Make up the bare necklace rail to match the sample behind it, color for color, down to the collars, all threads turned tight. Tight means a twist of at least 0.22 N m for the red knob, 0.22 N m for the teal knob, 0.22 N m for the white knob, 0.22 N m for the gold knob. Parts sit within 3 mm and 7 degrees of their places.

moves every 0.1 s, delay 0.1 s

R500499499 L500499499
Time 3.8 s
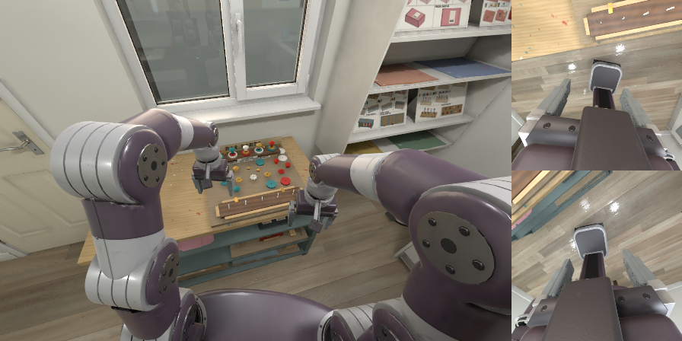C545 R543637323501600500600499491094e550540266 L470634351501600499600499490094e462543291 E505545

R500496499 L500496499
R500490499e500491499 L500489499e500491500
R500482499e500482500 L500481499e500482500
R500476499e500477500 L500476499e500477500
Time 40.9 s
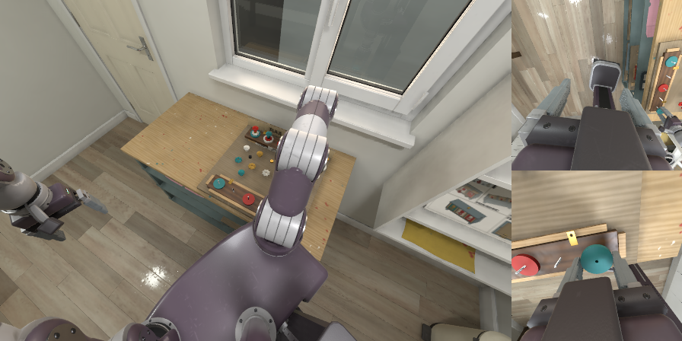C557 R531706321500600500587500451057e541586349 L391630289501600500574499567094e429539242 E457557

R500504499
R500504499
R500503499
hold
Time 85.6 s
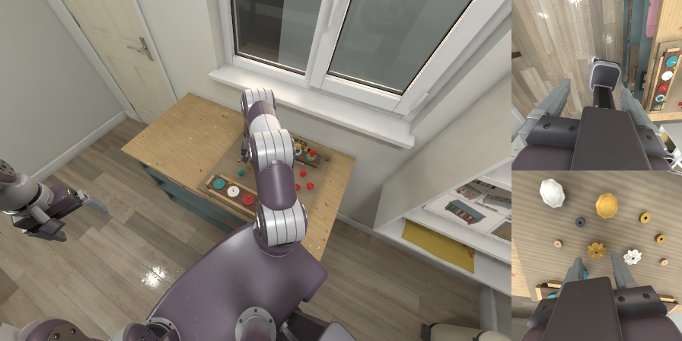C557 R499708391500600500599500487052e505590356 L391630288501600500574499567094e429539242 E457557

R500497500
hold
hold
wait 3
R500508499
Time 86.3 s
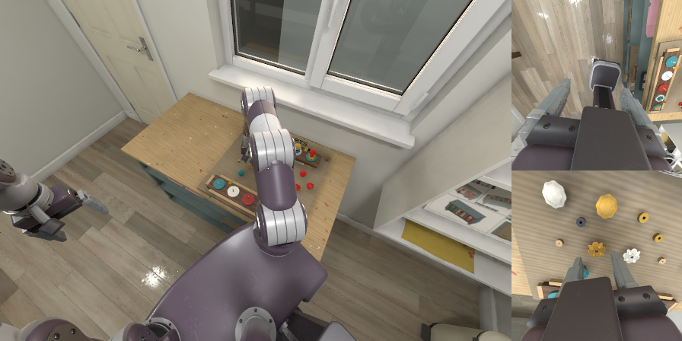C557 R499707392500600500599500487052e505590356 L391630288501600500574499567094e429539242 E457557

R500517499
R500522499
R500522499
R500517499
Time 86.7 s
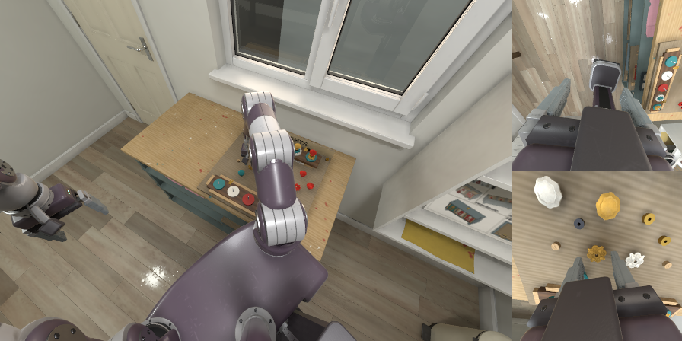C557 R499715391500600499599500487052e504597358 L391630288501600500574499567094e429539242 E457557

R500511498
hold
R500500499
hold
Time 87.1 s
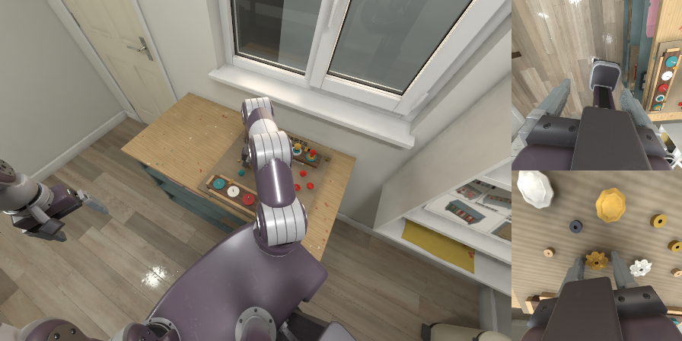C557 R499719391500600500599500487052e504600358 L391630288501600500574499567094e429539242 E457557

hold
R500499499501500500482
hold
hold
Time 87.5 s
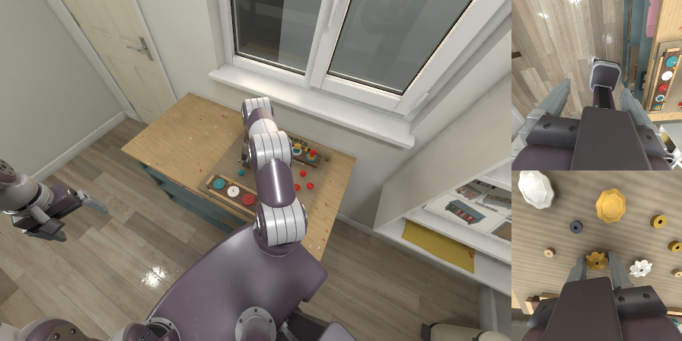C557 R499719391500600500599500487040e504600358 L391630288501600500574499567094e429539242 E457557

hold
R500492497
R501481492500500500493
R501474481500503500504
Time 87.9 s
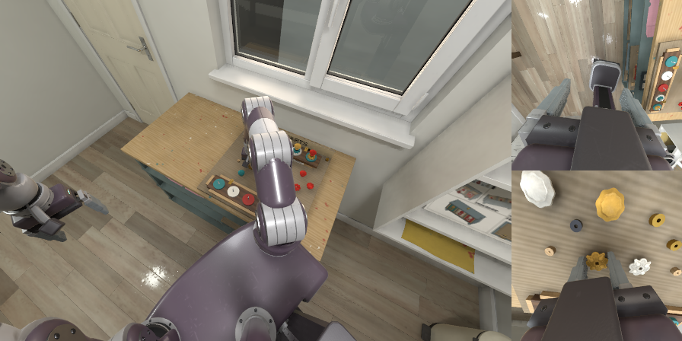C557 R499716390500600501599500487040e504596357 L391630288501600500574500567094e429539242 E457557

R502473464499509500500
R502477451499514500500
R503485445499516500500
R503492444499517500500
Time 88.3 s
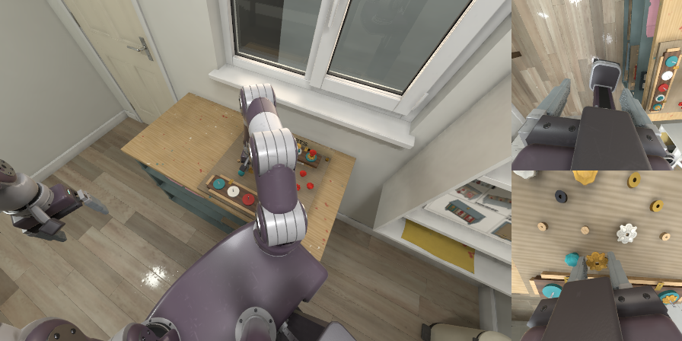C557 R500707373500600501595501470040e504583351 L391630288501600500574500567094e429539242 E457557

R503496448499516500500
R503499457499512500500e496494486
R503499468499509499500e498498486 Le501504498
R501499482499505500500e499499490 Le501501499
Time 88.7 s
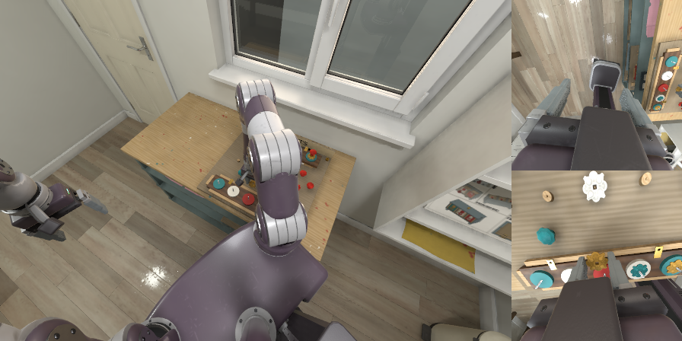C557 R501705355500600500588500453040e503578345 L391629288501600500574500567094e430539242 E457557

R500499492500502500500e499500497
Re498501500
hold
hold
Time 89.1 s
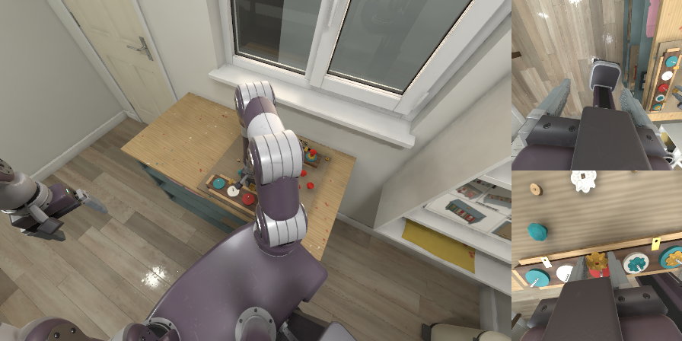C557 R501705353500600500587500451040e502578344 L391629288501600500574499567094e429539242 E457557

Re498499508
hold
hold
hold
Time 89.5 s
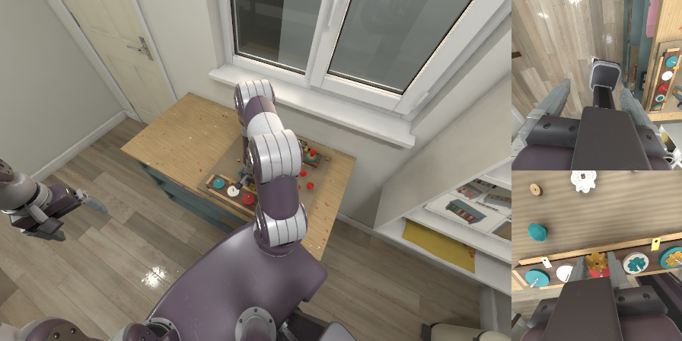C557 R501705353500600500587500451040e502578345 L391629288501600500574499567094e430539242 E457557

R496500490e493500503 Le501500500
R492501481e488501502
R489502477e485502498
R489502478e485503495
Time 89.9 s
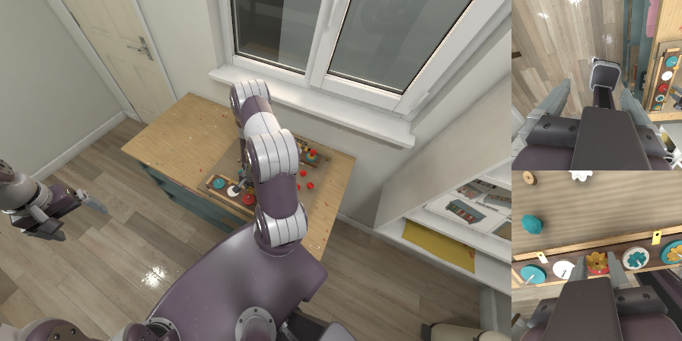C557 R498706348500600500587500451040e498579345 L391630288501600500574500567094e429539242 E457557

R492502482e488503495
R495501488500500500500e492502496
R498501494e496502499
R499502498e498503501
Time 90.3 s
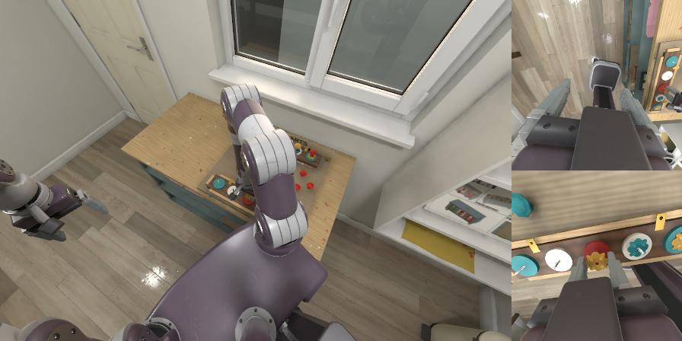C557 R495707342500600500587500451040e495580344 L391630288501600500574499567094e430539242 E457557

R500503499e500504502
R500504499e500505502
Re500503501
hold
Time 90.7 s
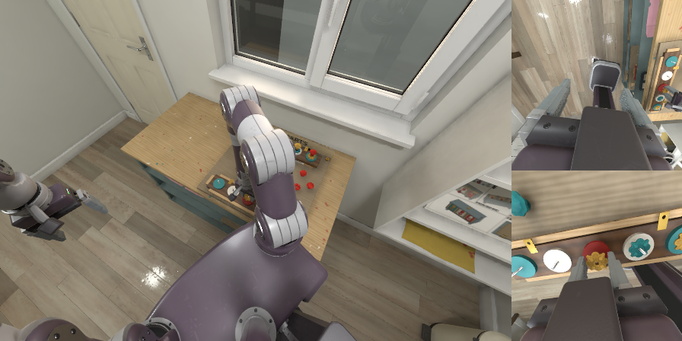C557 R495708342500600500587500451040e494581344 L391629288501600500574499567094e430539242 E457557

R501499499
hold
R500500499
R500505499
R500510499
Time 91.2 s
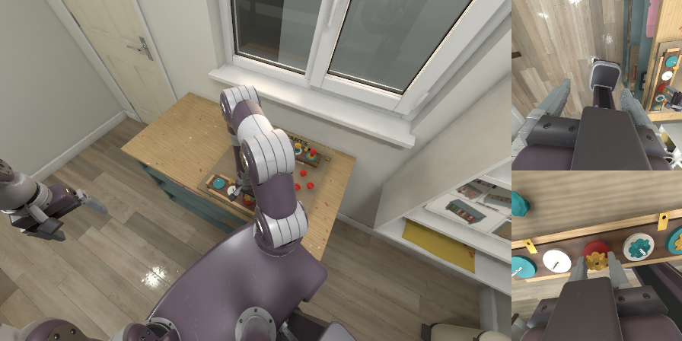C557 R495709342500600500587500451040e494582345 L391629288501600500574499567094e430539242 E457557

R501511499
R501508499
R500504500
hold
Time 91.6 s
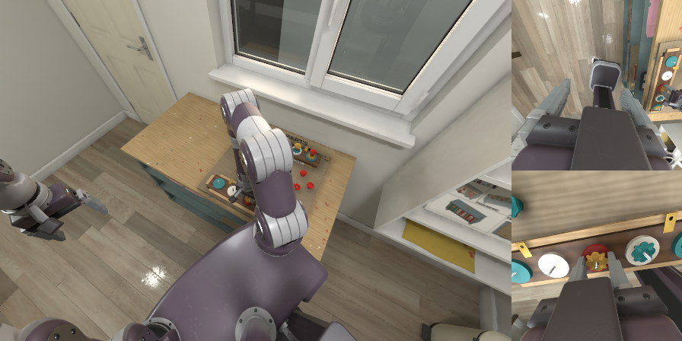C557 R495713342500600500587500451040e493586346 L391629288501600500574499567094e430539242 E457557

hold
R500499499500500500512
hold
hold
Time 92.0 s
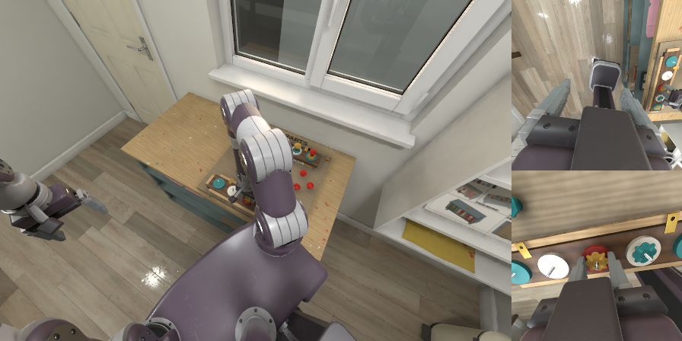C557 R495713342500600500587500451052e493586346 L391629288501600500574499567094e430539242 E457557

hold
R502494499
R504484500
R512475503
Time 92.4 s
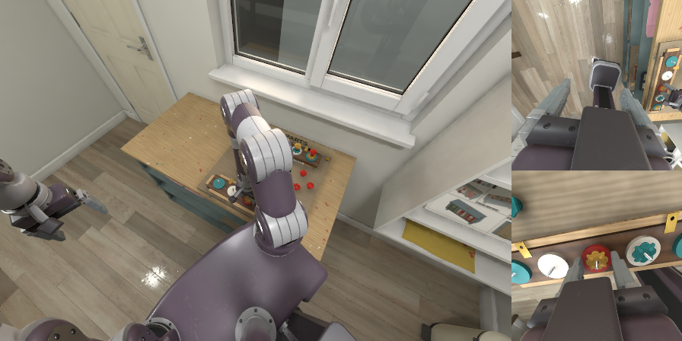C557 R496712342500600500587500451052e494583345 L391629288501600500574499567094e430539242 E457557

R525470507500498500500
R537474510500496500500
R546484512500495500500
R549494514500495499500
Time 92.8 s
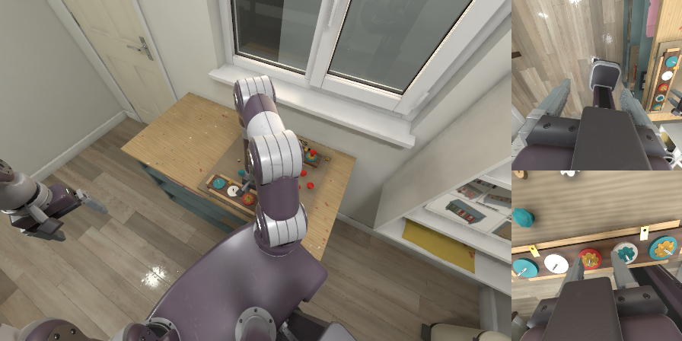C557 R507701346499600501589501454052e510573344 L391629288501600500574499567094e430539242 E457557

R551498514500495499500
R550499515500495499500
R550500513500495499500
R550500514500495500500
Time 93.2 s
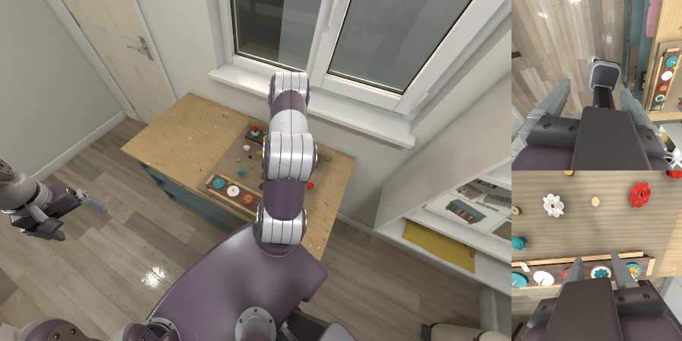C557 R527700352500600500592500461052e528573345 L391629289501600500574499567094e429539242 E457557

R551500514500495500500e537505494
R549503515500495500500
R544508512500495500500
R532511508500496499500
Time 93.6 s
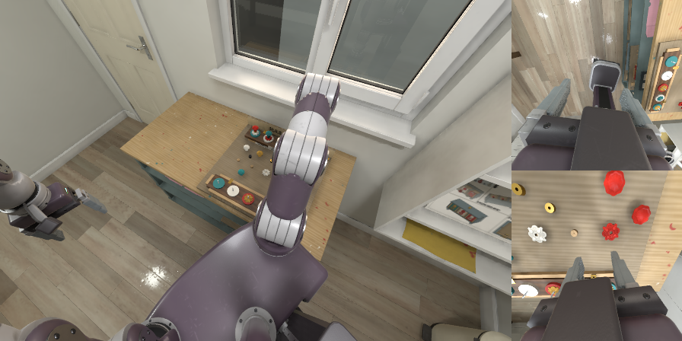C557 R547700358499600500595501468052e542576343 L391628289501600500574499567094e429538242 E457557

R520513505501497499500
R509509502
R502504500
hold
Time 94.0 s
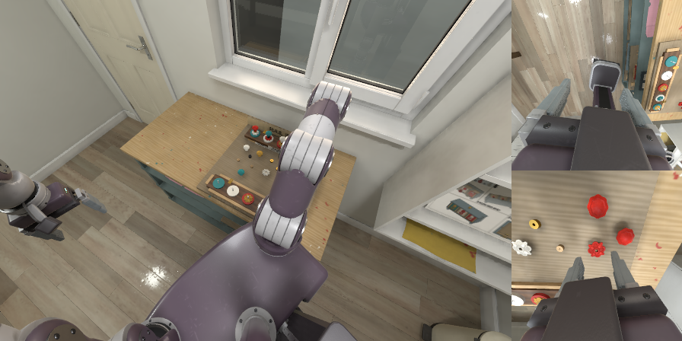C557 R554705360500600500596500471052e546580344 L390628288501600500574499567094e429539242 E457557

hold
hold
hold
hold
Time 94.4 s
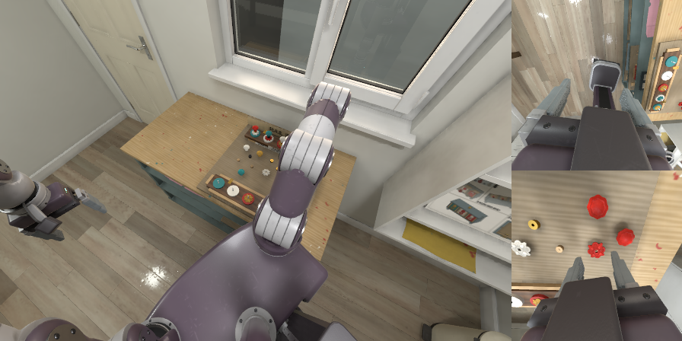C557 R554705360500600500596500471052e546580344 L391628289501600500574500567094e429539242 E457557

hold
R500507498
R499516497
R499522498
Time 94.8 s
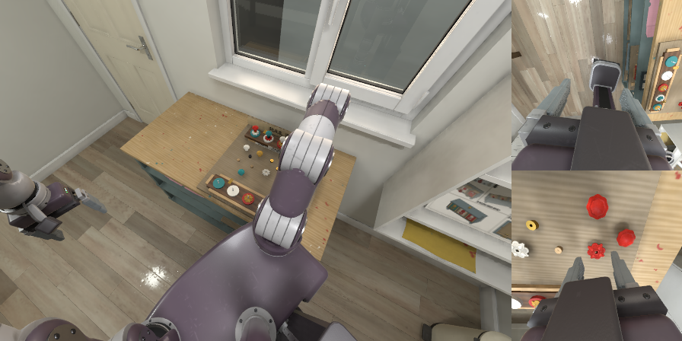C557 R554709360500600500596500471052e547583346 L391628289501600500574499567094e429539242 E457557

R499523498
R500518499
R500510499
R500504499
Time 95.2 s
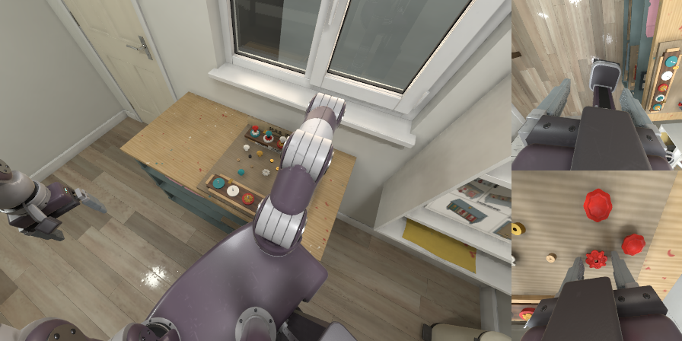C557 R554717359500600500596500471052e548590347 L390628288501600500574499567094e429539242 E457557

hold
R500499499
hold
R500499499500500500482
hold
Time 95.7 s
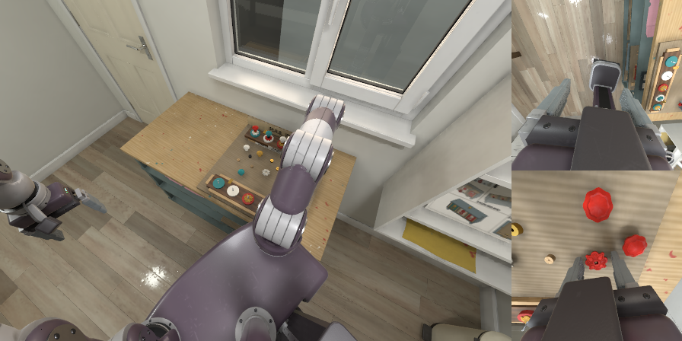C557 R554717360500600500596500471050e548591348 L391628289501600500574500567094e429539242 E457557

hold
hold
R500497499
R497487499500500500493
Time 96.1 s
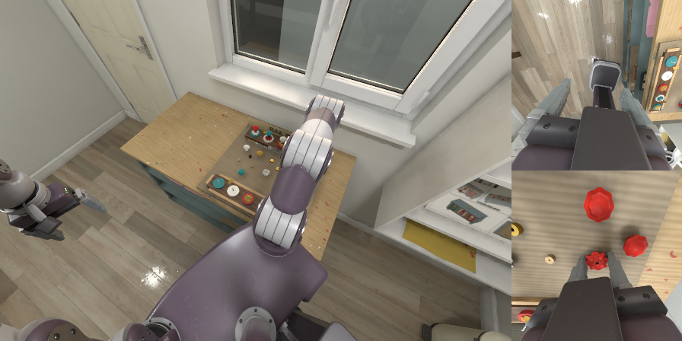C557 R554717360500600500596500472040e548591348 L391628289501600500574500567094e429539242 E457557

R490477499
R474473499500502500504
R459474501500504500500
R449481502500505500500
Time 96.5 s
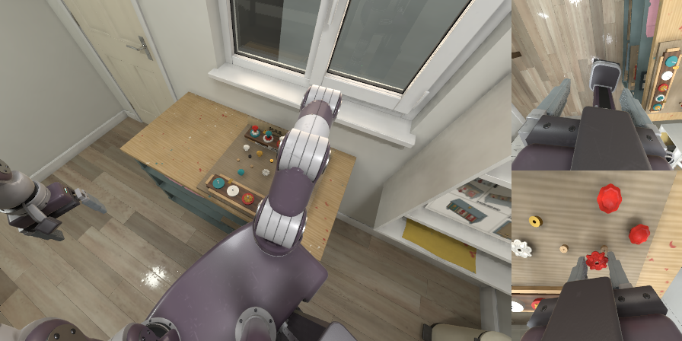C557 R544707360500600501595500469040e539581347 L390628288501600500574500567094e429539242 E457557

R446489502499505500500
R445494502499505500500
R444497502500505501500
R443499501500505501500e454501498
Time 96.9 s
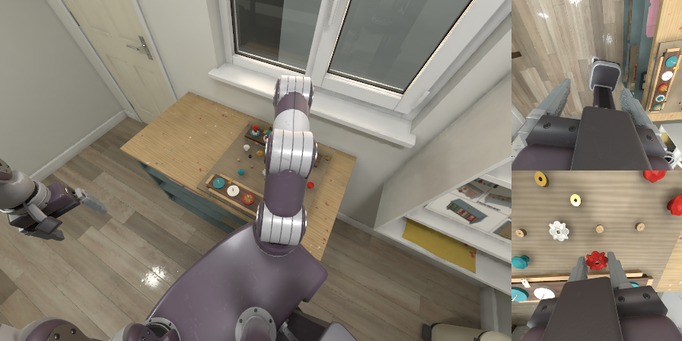C557 R522704362500600500592500462040e520578349 L391628288501600500574500567094e430539242 E457557

R443499500500505500500
R443499501500505500500
R444499501500505501500
R447500501500504501500
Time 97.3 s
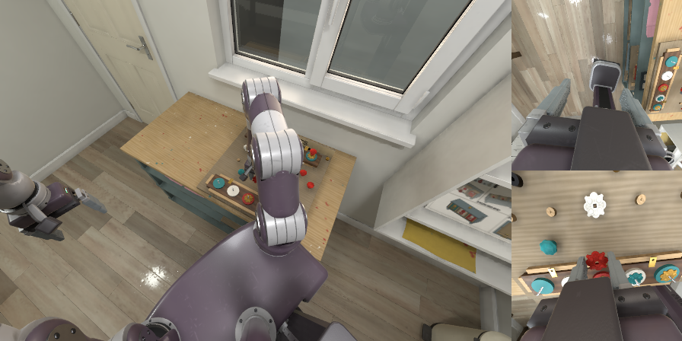C557 R499704363501600500589499455040e502578348 L391628288501600500574500567094e430538242 E457557

R452500501500504501500
R464499501500503501500
R477499500500502501500
R489499499
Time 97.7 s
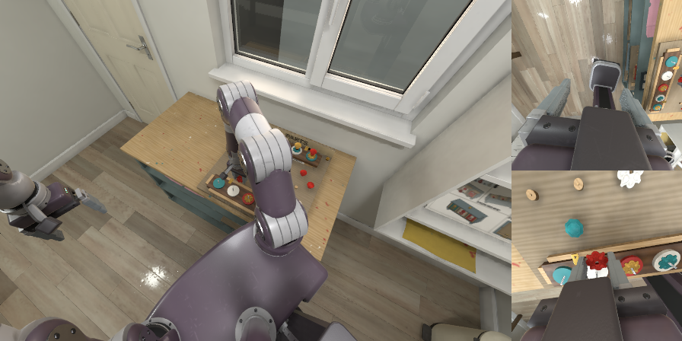C557 R484704364501600500587499451040e491579345 L391628288501600500574499567094e430538242 E457557

hold
hold
hold
hold
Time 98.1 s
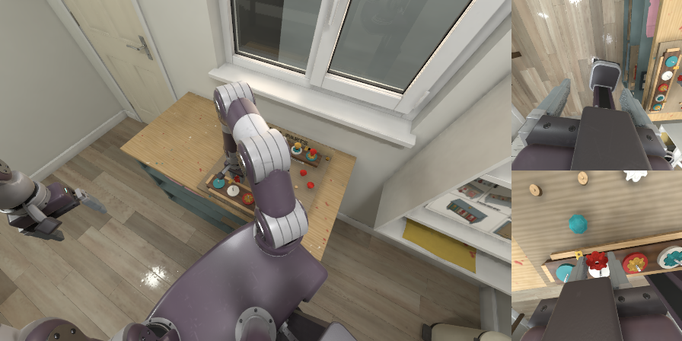C557 R483704364500600500587500451040e490580345 L391628288501600500574499567094e430538242 E457557

hold
hold
R501500500
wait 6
R496500490
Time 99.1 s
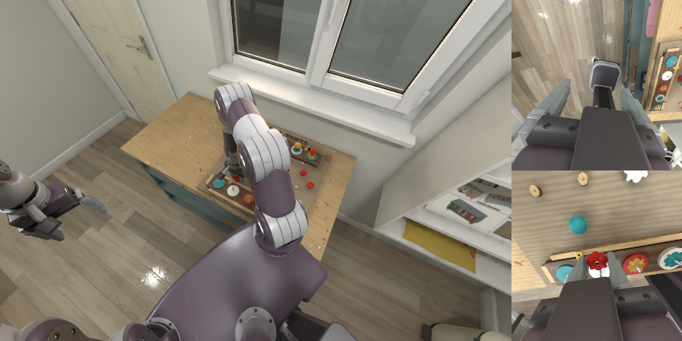C557 R483704364500600500587500451040e491580345 L391628288501600500574499567094e430538242 E457557

R491501481
R488502477
R487502477500501501500
R490501481
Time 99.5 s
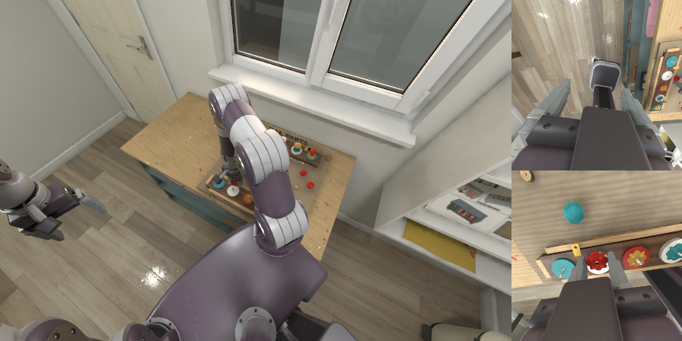C557 R479705357500600500587500451040e486580342 L391628288501600500574499567094e430538242 E457557

R494501488
R498501494
R500502498
R500503499
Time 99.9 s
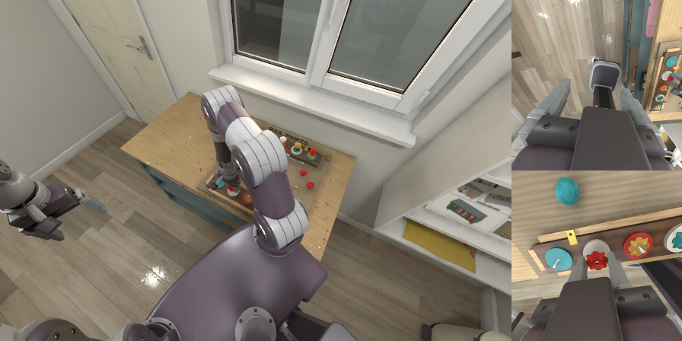C557 R477706353500600500587500451040e484580341 L391628288501600500574499567094e430538242 E457557

R500504499
hold
hold
hold
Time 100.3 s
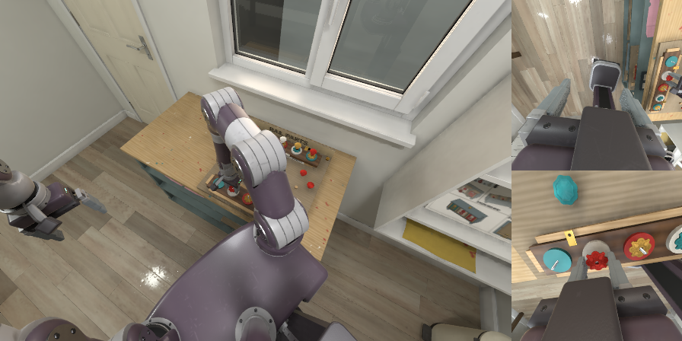C557 R477708353500600500587500451040e483581341 L391628288501600500574499567094e430538242 E457557

R501505499
R501511499
R501511499
R500508500
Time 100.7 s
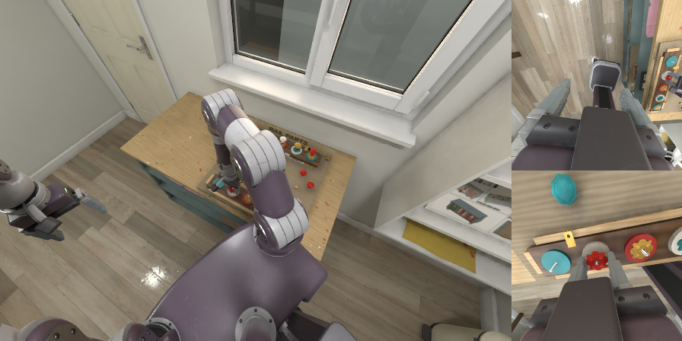C557 R477711353500600500587500451040e483585342 L391628288501600500574499567094e430538242 E457557

hold
R501501499
hold
hold
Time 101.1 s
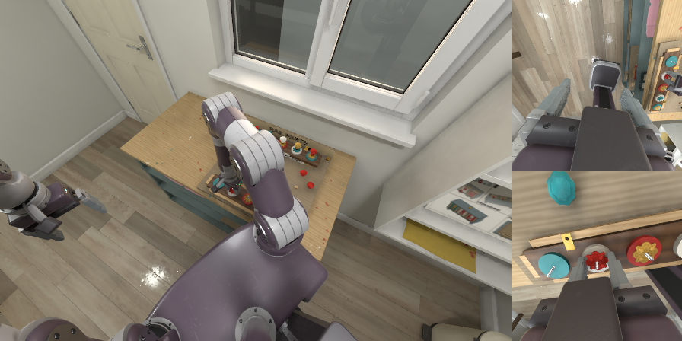C557 R477712353500600500587500451040e483586343 L391628288501600500574499567094e430538242 E457557

R500500499500500500512
hold
hold
hold
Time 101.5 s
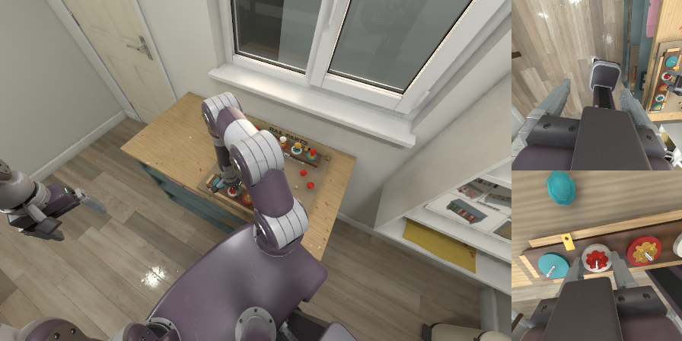C557 R477712353500600500587500451052e482586343 L391628288501600500574499567094e430538242 E457557

R501498500
R504490502
R510481506
R523481515
R536487524
